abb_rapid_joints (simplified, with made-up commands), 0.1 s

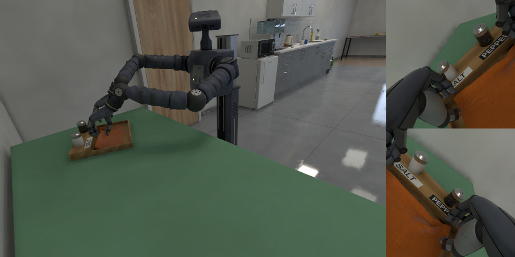R joints 100 17 -110 78 -123 59 -104, 698 -55 74, 14 -3 -99, 99 -2 14, 31, tips 15 24 124, 21 70 125, 4 70 125, -12 71 122, -28 72 109. L joints 74 27 -64 70 55 -59 18, 737 133 77, 14 -3 -99, -92 36 -14, 29, tips 15 -25 125, 21 -69 125, 4 -69 126, -13 -69 122, -28 -72 110. Torso joints 575. Base. Camera 761 1038 444, -44 -79 -43, -85 51 -7
T_ROB_R: MoveAbsJ [99.9,17.4,-109.7,77.9,-122.6,58.9,-103.7], v10, fine, tool0;
T_ROB_R: g_MoveTo 31.3;
T_ROB_R: Set_thumb [15.2,23.8,124.0];
T_ROB_R: Set_index [21.2,70.0,125.4];
T_ROB_R: Set_middle [4.2,70.2,124.9];
T_ROB_R: Set_ring [-12.4,70.6,122.0];
T_ROB_R: Set_little [-27.7,72.4,109.0];
T_ROB_L: MoveAbsJ [73.6,27.0,-63.6,69.5,55.0,-58.6,17.8], v10, fine, tool0;
T_ROB_L: g_MoveTo 29.1;
T_ROB_L: Set_thumb [14.5,-25.0,124.7];
T_ROB_L: Set_index [21.1,-69.0,125.3];
T_ROB_L: Set_middle [4.0,-69.2,125.6];
T_ROB_L: Set_ring [-12.8,-69.1,121.9];
T_ROB_L: Set_little [-27.6,-71.6,109.6];
Set_torso [575.1];
Set_base [0.0,0.0,0.0];

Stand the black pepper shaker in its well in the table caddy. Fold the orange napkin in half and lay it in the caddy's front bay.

T_ROB_R: MoveAbsJ [104.3,21.5,-108.7,87.2,-121.4,63.4,-101.5], v400, fine, tool0;
T_ROB_R: g_MoveTo 73.2;
T_ROB_R: Set_thumb [15.2,-1.2,124.0];
T_ROB_R: Set_index [21.2,95.0,125.4];
T_ROB_R: Set_middle [4.2,90.2,125.9];
T_ROB_R: Set_ring [-12.4,89.6,123.0];
T_ROB_R: Set_little [-27.7,93.4,108.0];
T_ROB_L: MoveAbsJ [74.7,32.2,-61.8,78.1,56.8,-64.0,19.9], v400, fine, tool0;
T_ROB_L: g_MoveTo 70.5;
T_ROB_L: Set_thumb [14.5,0.0,123.8];
T_ROB_L: Set_index [21.1,-93.0,125.3];
T_ROB_L: Set_middle [4.0,-89.2,125.6];
T_ROB_L: Set_ring [-12.8,-91.1,121.9];
T_ROB_L: Set_little [-28.6,-93.6,107.6];
